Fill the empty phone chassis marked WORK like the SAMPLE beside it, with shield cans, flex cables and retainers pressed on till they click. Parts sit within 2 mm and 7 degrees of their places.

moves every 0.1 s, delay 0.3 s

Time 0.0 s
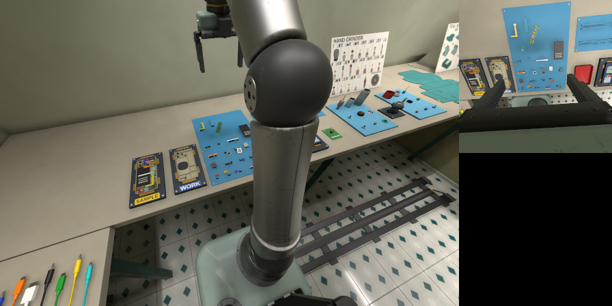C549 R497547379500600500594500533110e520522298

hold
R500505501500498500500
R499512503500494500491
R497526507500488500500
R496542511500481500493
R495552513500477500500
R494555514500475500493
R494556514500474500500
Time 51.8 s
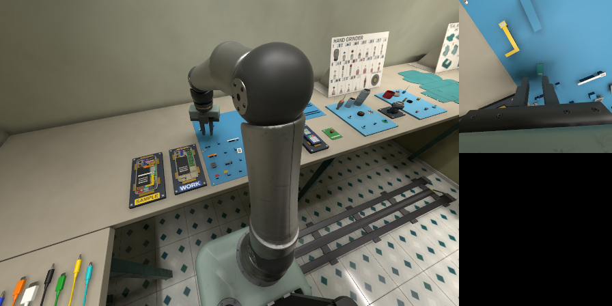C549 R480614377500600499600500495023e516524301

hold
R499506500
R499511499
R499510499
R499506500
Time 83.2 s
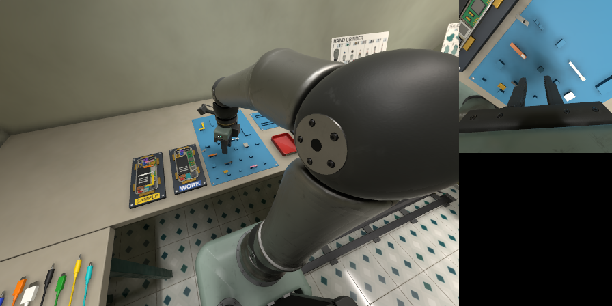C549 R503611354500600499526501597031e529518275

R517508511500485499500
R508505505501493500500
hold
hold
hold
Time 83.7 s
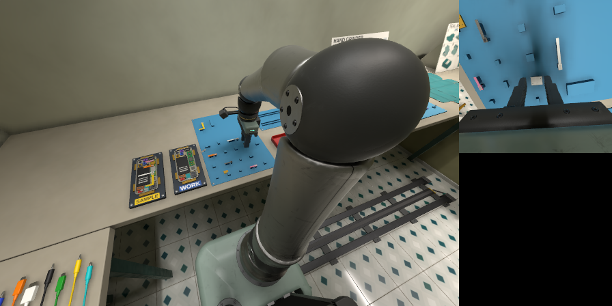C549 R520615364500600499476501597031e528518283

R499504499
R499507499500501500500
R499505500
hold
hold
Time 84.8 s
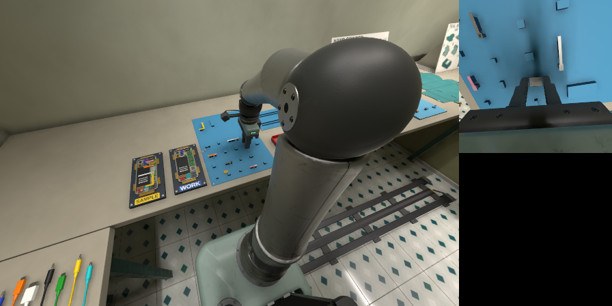C549 R520618364500600500475500597027e528519284

hold
hold
R500500500500500500496
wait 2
R500497500
R499494500
R493492497
R483491494500499500500
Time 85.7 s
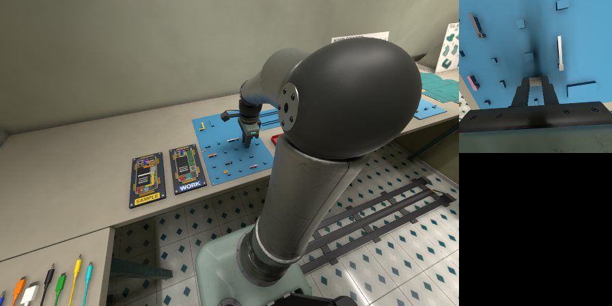C549 R520617364500600500475500597022e528519284

R468491488500498501500
R454492483499498502500
R446494480499498502500
R445497480500497502500
R444500480500497502500
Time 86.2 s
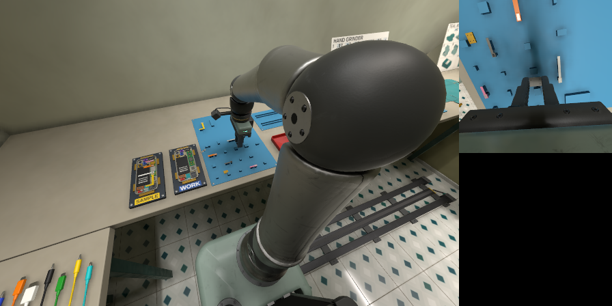C549 R510613360499600500474500596022e528518280

R444502480499497502500
R445504480499497502500
R450505481499498502500
R463506486500499502500
R477506492500499502500
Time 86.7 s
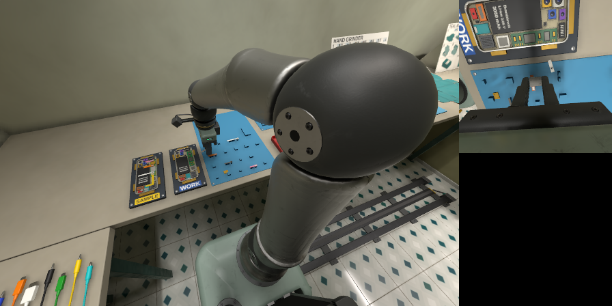C549 R479612349496600499469500595022e525518278

R490504497
hold
R500500500
hold
hold
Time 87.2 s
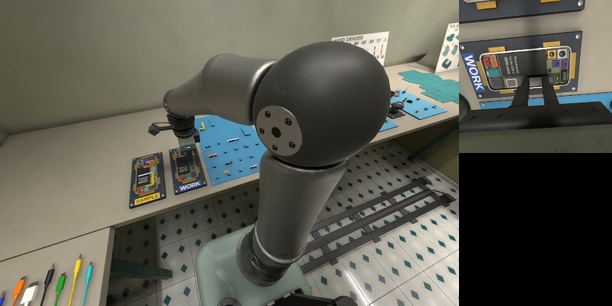C549 R465615344494600498467499594022e521519282

R501502500
R501504500
R501504500
R500501500500499500500
hold
hold
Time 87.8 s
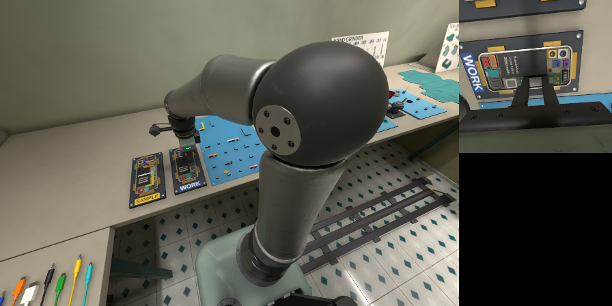C549 R465616344494600499467499594022e521519282

R500500500500500500510
R500501500500500500504
R500500500500500500496
R500500500
hold
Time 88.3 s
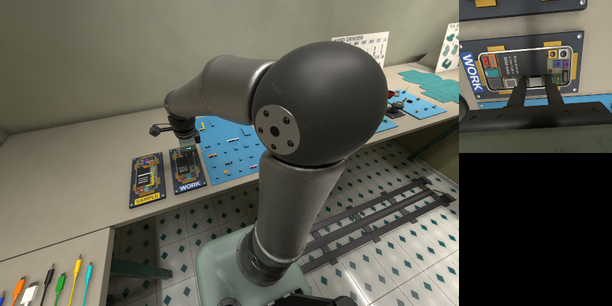C549 R465616344494600498466499594032e521519282

hold
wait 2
R500497500
R500495500500500499497
R501496500501500496500
R501499500501500494500
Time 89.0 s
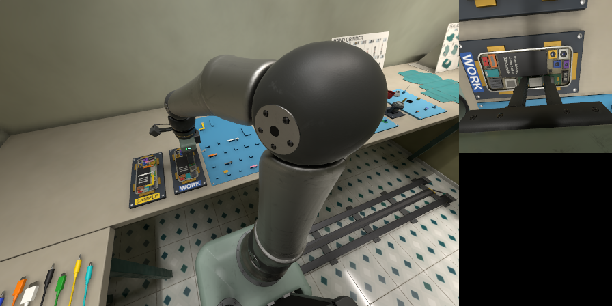C549 R465616344494600498466499594028e521519282

R501500500501500496500
hold
hold
R500500500500500500475
hold
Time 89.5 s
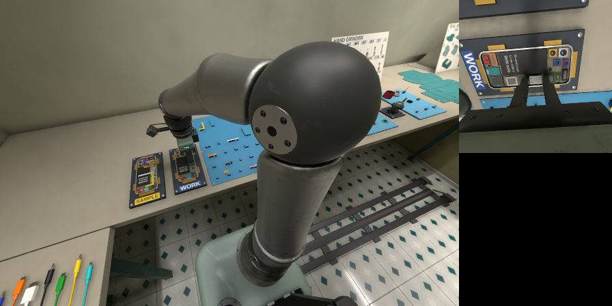C549 R465615344500600500466500594025e520519282

hold
hold
R500501500
R500504500
R500508500
R500512500
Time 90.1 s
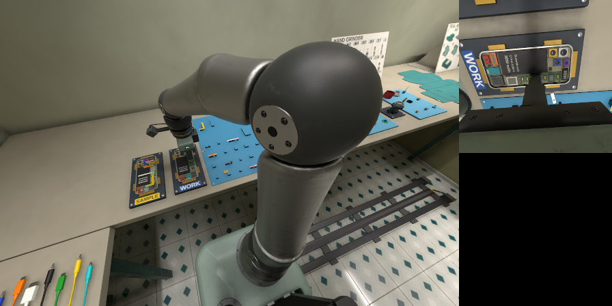C549 R465615344500600500466500594000e520519282

R500516500
R500516500
R500516500
hold
hold
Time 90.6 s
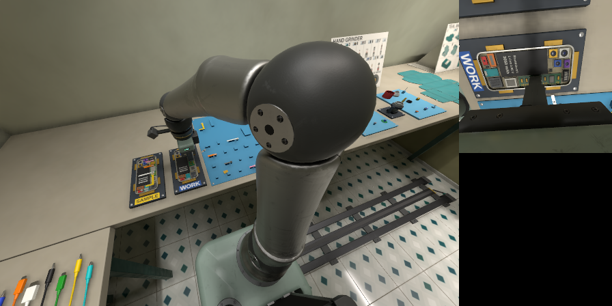C549 R465617344499600501466499594000e519519283

R500506500
R502496499499500499510
R508491496500500499507
R517489492500500500509
R533491486500499500500
R547493480500499500510
R553499476500498500500
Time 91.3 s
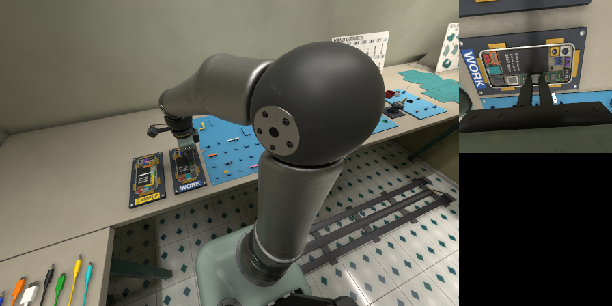C549 R467614343501600500466500594004e521519281

R551505477
R538508483
R524509489500499500500
R510507496
hold
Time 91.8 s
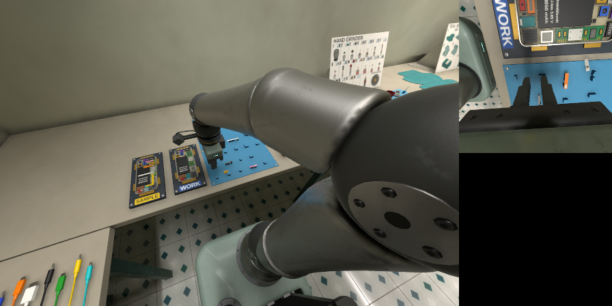C549 R491613333500600500464500593018e534518262

R500500500
hold
R500500500500500500503
R500502501500501500500
R500503500
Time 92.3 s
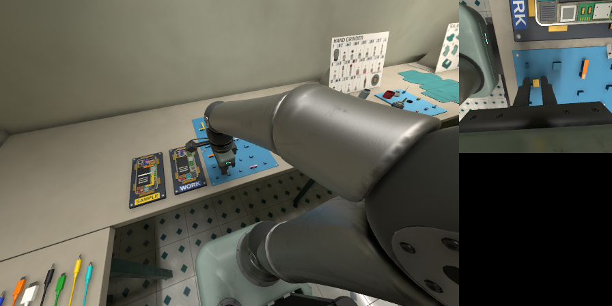C549 R497615330500600500463500593018e537519258

R500507500
R500510500
R500509500
R500506500
hold
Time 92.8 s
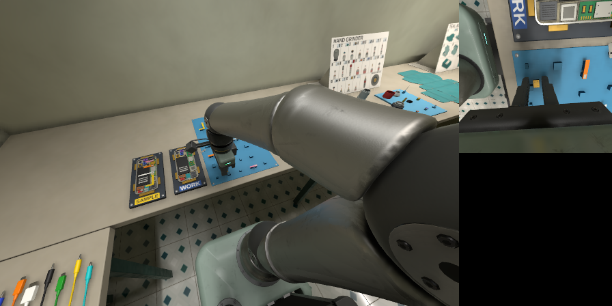C549 R497617330500600500464500593021e536519259

R500501500
R500500500500501500496
R500500500
R500500500500500500496
hold
